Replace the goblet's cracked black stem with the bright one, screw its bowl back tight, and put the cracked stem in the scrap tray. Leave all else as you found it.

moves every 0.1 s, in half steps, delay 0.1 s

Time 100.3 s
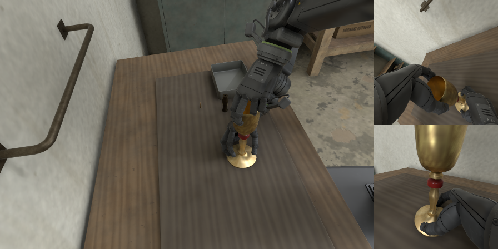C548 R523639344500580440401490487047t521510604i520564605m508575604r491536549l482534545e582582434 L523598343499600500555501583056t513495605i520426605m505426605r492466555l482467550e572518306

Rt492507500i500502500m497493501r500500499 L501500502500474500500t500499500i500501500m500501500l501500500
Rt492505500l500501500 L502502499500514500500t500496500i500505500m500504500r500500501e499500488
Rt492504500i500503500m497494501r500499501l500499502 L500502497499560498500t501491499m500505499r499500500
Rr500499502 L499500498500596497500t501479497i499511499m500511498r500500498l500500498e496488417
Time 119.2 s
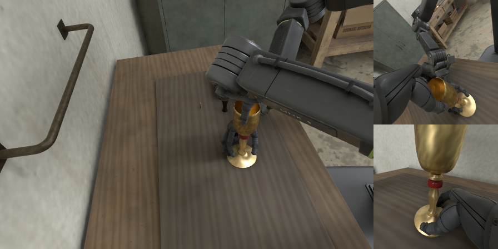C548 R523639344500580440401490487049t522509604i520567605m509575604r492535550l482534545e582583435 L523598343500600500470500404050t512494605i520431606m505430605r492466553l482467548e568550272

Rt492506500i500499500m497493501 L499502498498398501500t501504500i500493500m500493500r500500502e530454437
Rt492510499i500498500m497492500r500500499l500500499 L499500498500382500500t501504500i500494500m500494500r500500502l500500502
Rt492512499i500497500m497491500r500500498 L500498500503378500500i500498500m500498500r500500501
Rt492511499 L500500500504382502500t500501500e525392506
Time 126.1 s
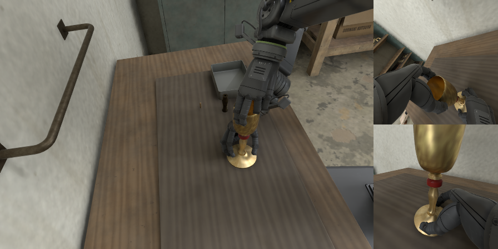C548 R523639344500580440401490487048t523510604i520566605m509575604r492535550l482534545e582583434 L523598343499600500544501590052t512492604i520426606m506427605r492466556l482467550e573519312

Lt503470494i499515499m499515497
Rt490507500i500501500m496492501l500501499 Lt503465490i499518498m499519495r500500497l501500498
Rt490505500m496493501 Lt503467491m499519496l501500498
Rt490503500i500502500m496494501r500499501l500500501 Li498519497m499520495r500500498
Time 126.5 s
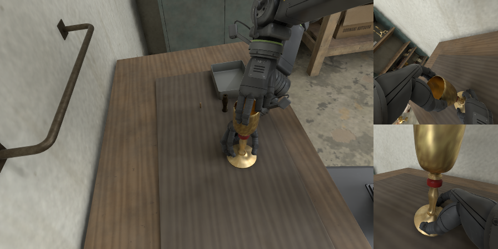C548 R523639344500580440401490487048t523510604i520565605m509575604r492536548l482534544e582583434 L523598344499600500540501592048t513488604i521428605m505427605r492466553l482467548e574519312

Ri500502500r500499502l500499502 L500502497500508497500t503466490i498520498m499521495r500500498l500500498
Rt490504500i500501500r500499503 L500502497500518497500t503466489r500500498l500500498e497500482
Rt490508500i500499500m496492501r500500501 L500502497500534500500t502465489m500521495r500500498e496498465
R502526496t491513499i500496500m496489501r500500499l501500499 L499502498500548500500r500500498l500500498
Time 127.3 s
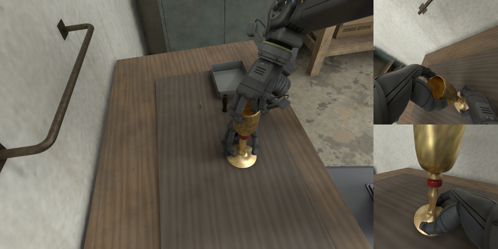C548 R523639344500580440401490487048t523510604i520564605m509576604r492535548l482535544e582583434 L523598343500600500577501564048t513488605i520428606m505428605r492467549l482467544e573516301

Rt490506500i500502500m496492501 L500502500500564500500e489520423
Rt490504500i500503500r500500501l500500501 L497502500502562499500e489528420
Rt490503500m496493501r500499502l500499502 L499502498502562499500
Rt490504500 L500502500500562500500
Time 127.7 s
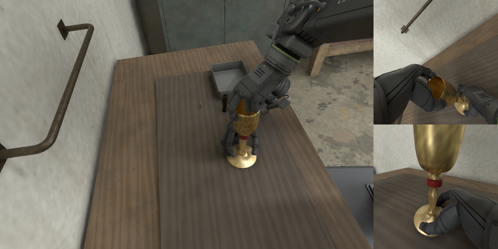C548 R523639344500580440401490487049t523509604i520566605m509576604r492535549l482535544e582583434 L523598343500600500595500530048t512489604i520428606m505428605r491466548l482466544e572520288

Rt490508500i500499500m497491501 L498502501500564500500r500499499l500499499
Rt491513500i499496500m497489501 L498502501500564500500
Rt491515499r500501498l500501499 L498502501502564499500
Rt491513499l500501498 L498502501502564499500e505528441
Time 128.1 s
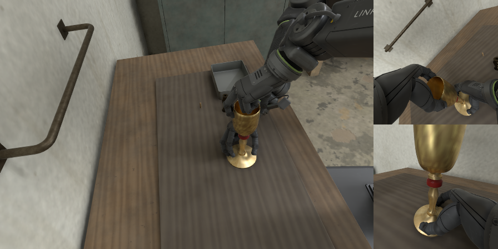C548 R523639344500580440401490487048t523510604i520565605m509576604r492535550l482534545e582583434 L523598343499600499600501496048t512489604i520429606m504428605r491465547l482465543e573521281

Rt490511500i500499500m497490501 L498502501502564499500
Rt490508500i500501500m497491501 L498502501500562500500
Rt490506500i500502500m497492501 L498502501500552500500
Rt489505500m497493501r500500501l501500501 L500502503502540499500
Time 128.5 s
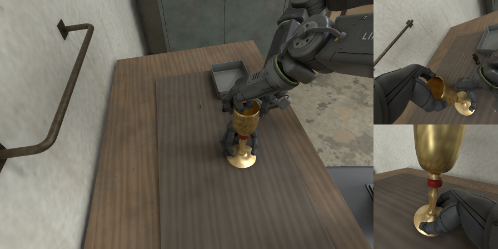C548 R523639344499580440401490487048t524510604i519565605m509576604r492536548l482535543e582583435 L523598343499600499590501456047t514489604i520429606m504429605r492465547l482465543e574525270

Rr500499502l501499502 L500502503502530499500t500464489i499518497m502519495r500499500
Rt490508500m497492501 L500502503502524499500
Rt490511499i500498500m497489501r499500500l500499500 L501502504500522500500
Rt490513499i500497500m497488501r499501498l500501499 L501502504499522498500t498464489i499517498
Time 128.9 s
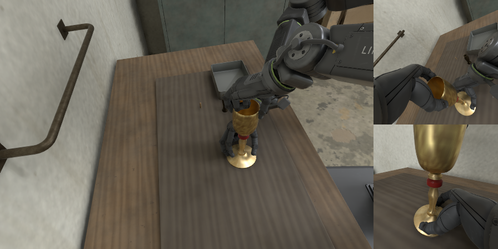C548 R523639344500580440401490487049t524510604i519566605m509576604r492535550l482534545e582583434 L523598343499600500583501444047t514490605i519429605m504430605r492464547l482465543e575527268

L501502504499522498500
Rt490511499i500499500m497489501l500501499 L501502504502524499500
R500500500500500500500t490510500m497490501l500500499 L498500501500496500500t497464489
Rr500501499
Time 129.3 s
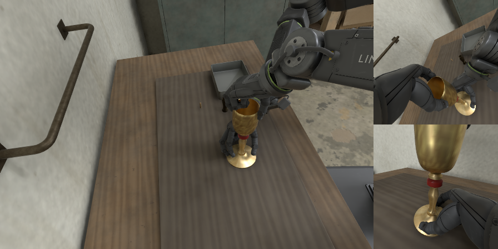C548 R523639344499580440401490488047t523510604i520564605m508576604r491536548l482535544e583583435 L523598343499600500576501435047t514490605i519429605m504429605r492464547l482465543e575528266

R500502500 Lt496464489
Rt492508499
hold
Rt492504499i500502500 Lt499474494i499512499m501514497
Rt492502500m499493500r500499501l501500501 Lt500492500i500504500m500504500
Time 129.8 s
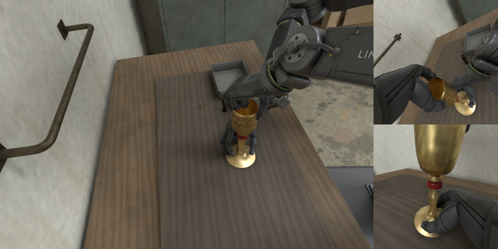C548 R522638344499580440401490488043t521513604i520564605m506574605r491537547l482535543e583583435 L522598343499600499580500439048t511490604i520429605m505429605r492464547l482465543e575527267

Rt492500500i500503500m499494500r500499502 Lt500501500i500499500m500499500
Rt492500500r500499503l501499502 Lt500501500i500498500m500499500
Rt492499500i500502500m499495500r500499503l500499503 Lt500501500i500498500m500498500
Rr500499503 Lt500501500i500498500m500498500
R504506502t492498500i500501500 L502500499t500507499i500494500m500493500r500500501l500500501
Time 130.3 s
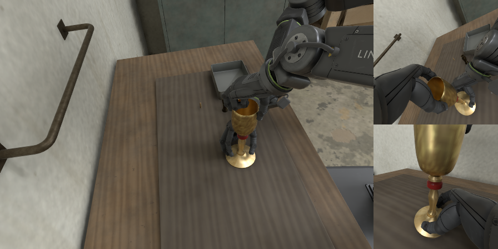C548 R522638344499580440401490488045t520513604i520567605m506573605r492535550l482534545e583583435 L522598343499600499579500439053t511492605i520427606m505427605r492464547l482465543e575527267

R504496502t492497500i500502500m499497500r500500502l500500501 L502494499t501508500i500493500m500493500r500503503l501502502
R504484502t493495500i500503500m499498500l500500501 L503484500t501505500i499496500m500496500r500502505l500502504
R502470503t494493500i500506500m499501500r500500502l500500501 L503468500t501504500i499496500m500497500r500501503l500501503
R500456513m500503500l500500501 L503452498t501504500i500496500m500496500r500500502l500500502
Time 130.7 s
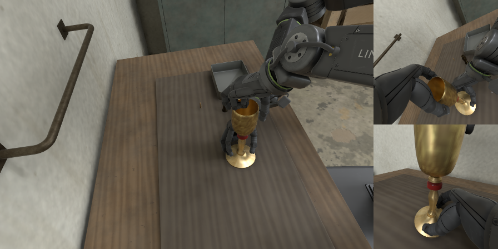C548 R522637344499580440401490488049t514509604i520570605m505571605r492535553l482534547e582581436 L522597343499600499579500439066t512500604i520421606m505420606r492466551l482467546e575526267

R497450538t499496500r500500502l500500501 L512430486t500505500r500500502l500499503
R493450566l500500501 L520418470m500498500
R491452583i500501500 L533424447r500500502l500500501e546474445
R492456585503498500500t500502500i501500500r500499501l501499502 L540440431r500500502l500500501e553482434
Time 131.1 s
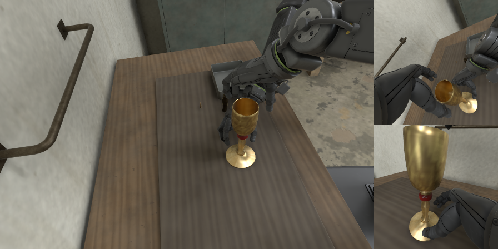C548 R521628352499580440401490488057t513504604i520574605m505574605r492535555l481534549e584573444 L524584340499600499579500439075t512505604i520417606m505417606r492466553l482466549e581521261

R492464575514492502500t500508500i500497500m500496500r500499500l501499501 L540460434e549492439
R492472562528486504500t500503500i500498500m500497500r500499500 L531474448r500500502l501501501e536500455
R493476556536484505500t500507500i500496500m500496500 L518488471l501501501
R492478555539484505500t501516498i499491500m500491499r500500498l500500498e486400485
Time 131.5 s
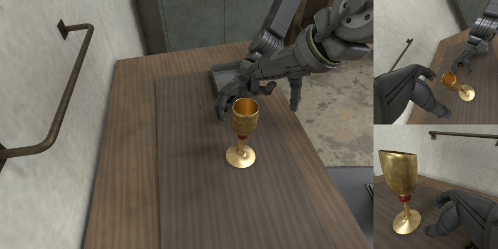C548 R520623364500584446402490483051t513509604i520572605m505572605r492534555l482533550e585563448 L530578330499600499579501439075t512505604i520417606m505417606r492466555l482466549e588520252

R493478556541484504500t500502500i500499500m500499500r500501500l500500501e489408483
R494478558542482505500t500510498i500494499m500494499r500501499l500500499e496420485
R496478556542482505500t499494501i501500500m500500501r500500501l500500501e501444492
R496482554541482504500t500497500i500497500m500497500e506462498
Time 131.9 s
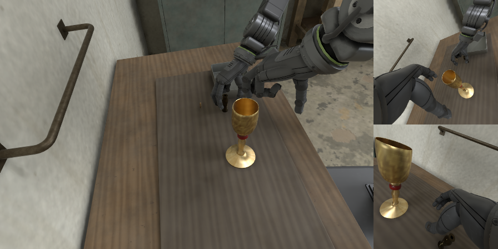C548 R518619375502595469405492471038t513517604i520567605m505567605r492534555l482533550e584546447 L531577328499600499579500439075t512505604i520417606m505417606r492466556l482467550e589520251

R496482551539482505500e506476501
R497490548536484505500t500501500i500497500m500497500e506490505
R498506537528488504500t500505500i500498500m500498500e498506501
R500518523517492502500t501517497i499493499m500493498r500500498l500501499e496510498
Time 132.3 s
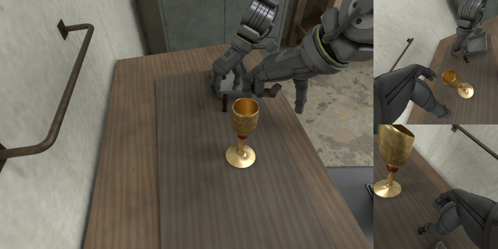C548 R517617385501600492409498460037t513514604i520564605m505564605r492534555l482533550e585541447 L531577328499600499579500439075t512505604i520417606m505417606r492466556l482467550e589520251

R500518510508496501500t500504500i500497500m500498500r500500501l501500500e495512496
Rt500496501i500501500m500501501r500500501e498504497
Ri501503500l500500501
Ri500502500
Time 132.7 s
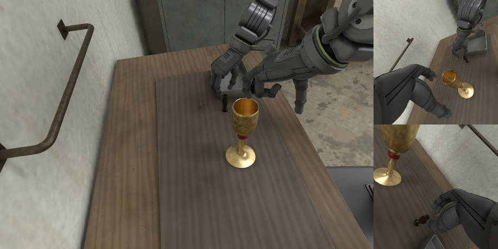C548 R516620388500600500410500456029t513520604i520561605m505561605r492534555l482533550e585542447 L531577328499600499579500439075t512505604i520417606m505417606r492466556l482467550e589520251

hold
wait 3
L504498499
hold
hold
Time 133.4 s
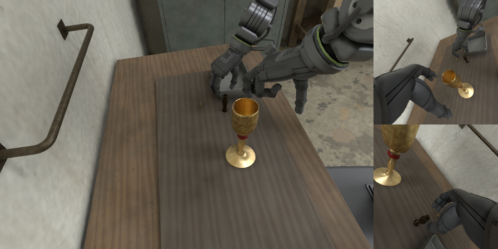C548 R516619388500600500410500456033t513517605i520563605m505562606r492534556l482533550e585542447 L531577328499600499579500439075t512505604i520417606m505417606r492466556l482467550e589520251

hold
R504522502t500502500i500498500m500498500
R504542502t500506499i500499500m500497499r500500499
R504554502t500503500m500497500r500500499
R504548502t500503499i500499500m500498499
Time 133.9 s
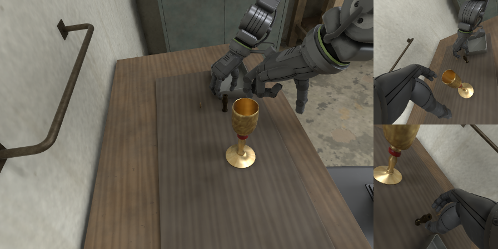C548 R517624388500600500410500456028t513520604i520561605m505560605r492534555l482533550e584546447 L531577328499600499579500439075t512505604i520417606m505417606r492466556l482467550e589520251

R503530500t500509498i500496499m500496499r500500499l501500498
R503514500t500501500i501500500m500499500r500500501l501500500
Rt500505499i500498500m500497500r500500499l500500499
Rt500498501i500500501m500499501r500500501l500500501
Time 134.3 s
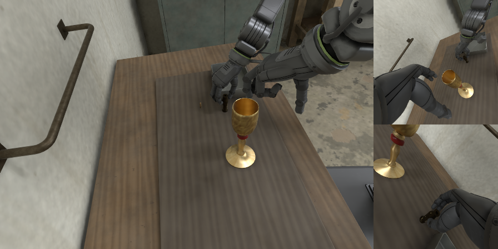C548 R517629389500600500410500456021t513525603i520559605m505557604r492534555l482533549e583548446 L531577328499600499579500439075t512505604i520417606m505417606r492466556l482467550e589520251

Rt500502501i500496501m500496501
Ri500496500m500496500
Rt500503501i500494500m500495500
Rt500504500i500494500m500494500
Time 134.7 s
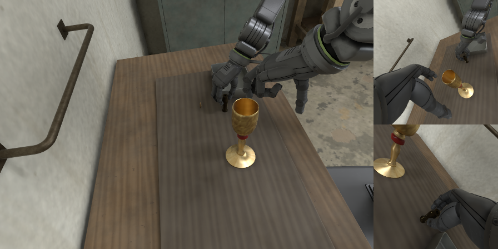C548 R517630389500600500410500456017t513525605i520556605m505554605r492534555l482533550e583549446 L531577328499600499579500439075t512505604i520417606m505417606r492466556l482467550e589520251

Rt500501500i500495500m500499500
Rt500503499i500498499m500498499
Rt500510497i499497499m500496498r500500499l500500499
Rt501517495i499494498m500493497r500500497l500500498
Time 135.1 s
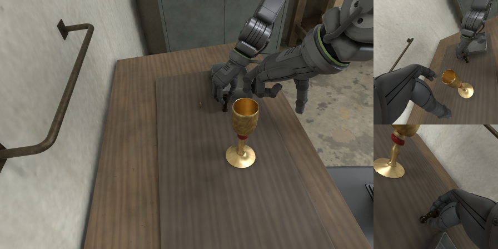C548 R517629389500600500410500456014t513525605i520552606m505552606r492534556l482533550e583549446 L531577328499600499579500439075t512505604i520417606m505417606r492466556l482467550e589520251

Rt501515495
Rl501500498
Rt501513496m499493497r500500498l501500498
Rr500500498
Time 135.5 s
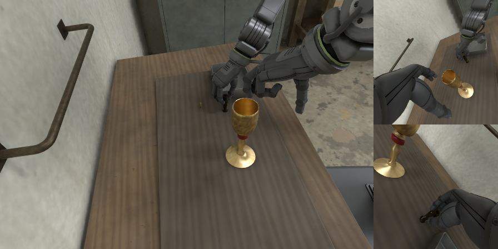C548 R517629389500600500410500456012t513528604i521553606m506552606r492534553l482533548e583549446 L531577328499600499579500439075t512505604i520417606m505417606r492466556l482467550e589520251

Rr500500498l500500498
hold
Ri498493498r500500498l500500498
R503494500
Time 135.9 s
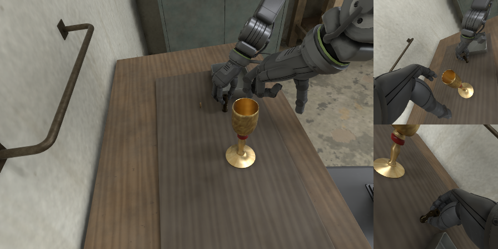C548 R517629389500600500410500456012t513528605i520553606m505552605r492533550l482533545e583549446 L531577328499600499579500439075t512505604i520417606m505417606r492466556l482467550e589520251

R503476500
R503454500r500501498l500501498
R502424503
R506406511500502500500t501514495
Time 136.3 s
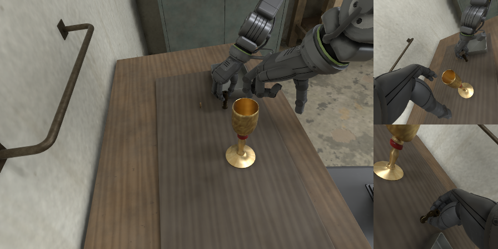C548 R517623389500600500410500456012t513528605i520553606m505551605r492534548l482534543e585545448 L531577328499600499579500439075t512505604i520417606m505417606r492466556l482467550e589520251

R515418542500506500500t501516494i499492497m500492496r499501499l500501499
R523446576500510500500t501517494i499491497m500491496
R529476604500512500500t501518494i499490497r500501500e567506570
R532492614500512500500r500501500 L501498502
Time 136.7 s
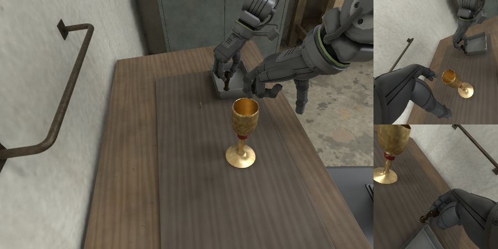C548 R520612400500600500408500461011t513528604i520552605m505551605r491535547l482535543e593540456 L531577328499600499579500439075t512505604i520417606m505417606r492466556l482467550e589520251

R534504616500514500500
R533516608500514500500
R524544583
R516570551
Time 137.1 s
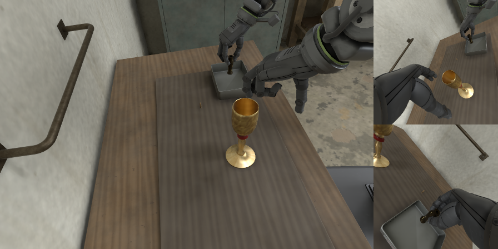C548 R525615419499600500405499468011t513528605i521552606m505551605r492536547l482535542e605544467 L531577328499600499579500439075t512505604i520417606m505417606r492466556l482467550e589520251

R508578524502502499500e498544504
R505566509
R503544500
R503524498t501514495i498493497m500493497
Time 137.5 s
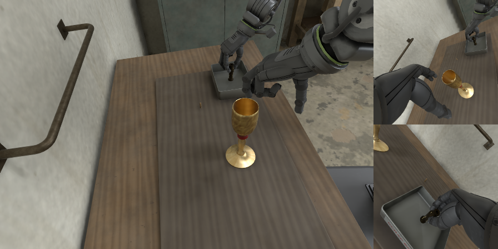C548 R526627422500600500405500469011t513528605i521552606m505551605r492536547l482535542e605551467 L531577328499600499579500439075t512505604i520417606m505417606r492466556l482467550e589520251

R503510498t500505499i499498499m500498499
Rt500499500i500501500m500501500
Rt500499500m500501500
Rt500498500i500502500m500502500
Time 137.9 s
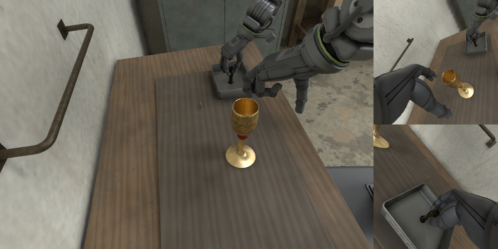C548 R526629422500600500405500469014t513526605i520554606m505553605r492536547l482535542e605551467 L531577328499600499579500439075t512505604i520417606m505417606r492466556l482467550e589520251

Rt500498500i500502500m500502500
Rt500494500i500506500m500506500r500499501l500500501
R502498499t500492500i500507500m500507500r500498503
Rt500494500i500504500r500499505l500499503
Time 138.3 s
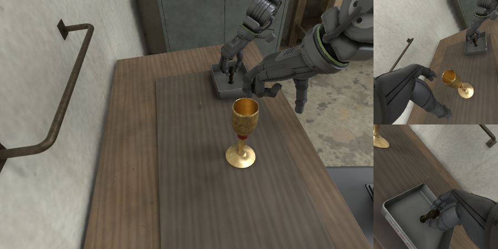C548 R526629422500600500405500469025t512521605i520559606m505558605r492535548l482535543e604551467 L531577328499600499579500439075t512505604i520417606m505417606r492466556l482467550e589520251

Rl501498505
Rr500500502
Rr500500502l500500503
Rl500500501
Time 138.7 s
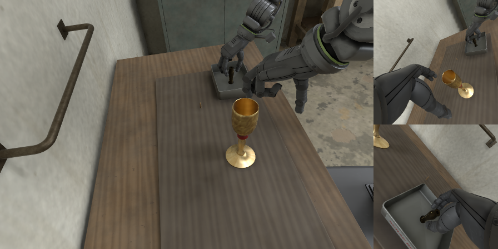C548 R526629422500600500405500469030t512518605i520560606m505561605r492534552l482533548e604551467 L531577328499600499579500439075t512505604i520417606m505417606r492466556l482467550e589520251

Rr500500502l500500501
Rr500500502l500500501
hold
Rl500500501
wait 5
R502498496
hold
hold
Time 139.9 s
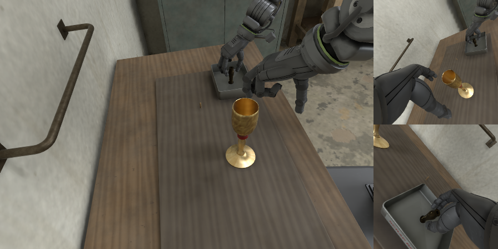C548 R526629422500600500405500469030t512518605i520560606m505561605r492534555l482533550e604551467 L531577328499600499579500439075t512505604i520417606m505417606r492466556l482467550e589520251

hold
R503476500t500499500i500502500m501501500
R503450500
R506418501t500493500i500507500m500507500
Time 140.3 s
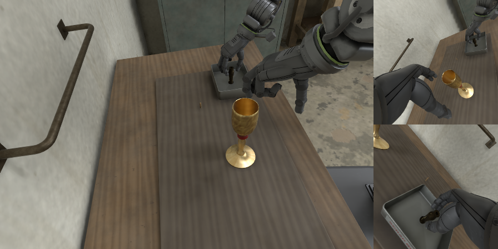C548 R526625422500600500405500469032t512517605i520562606m505562606r492534555l482533550e605550467 L531577328499600499579500439075t512505604i520417606m505417606r492466556l482467550e589520251

R512398499t500499500i500501500m500501500
R527392499t500494500i500505500m500505500
R537400499t500499500i500501500m500501500
R538420501t500493500i500506500m500506500
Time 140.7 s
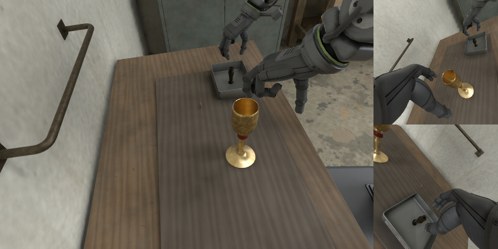C548 R529607422499600500405500469041t512512605i520566606m505566606r492534555l482533550e612545471 L531577328499600499579500439075t512505604i520417606m505417606r492466556l482467550e589520251

R531442501t501493500i500506500m500506500
R520466500
hold
hold
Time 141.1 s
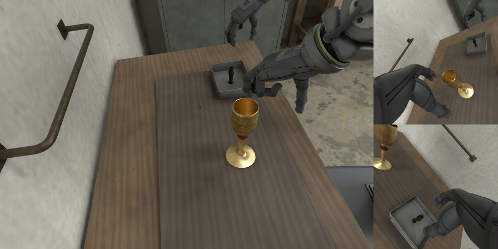C548 R533600422500600500405500469054t513506605i520572606m505572606r492534555l482533550e617544472 L531577328499600499579500439075t512505604i520417606m505417606r492466556l482467550e589520251

hold
hold
hold
hold
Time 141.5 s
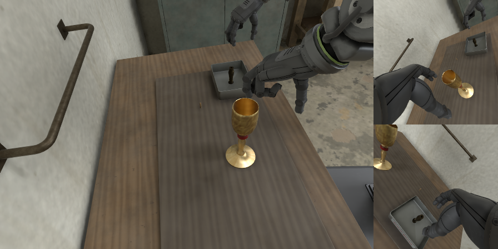C548 R533600422500600500405500469054t513506605i520572606m505572606r492534555l482533550e617544472 L531577328499600499579500439075t512505604i520417606m505417606r492466556l482467550e589520251

hold
hold
hold
hold
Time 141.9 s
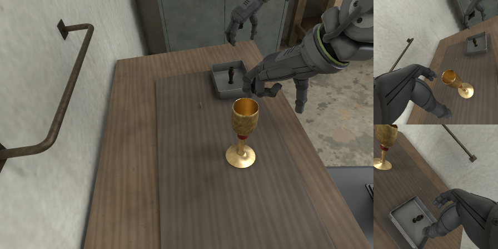C548 R533600422500600500405500469054t513506605i520572606m505572606r492534555l482533550e617544472 L531577328499600499579500439075t512505604i520417606m505417606r492466556l482467550e589520251

done
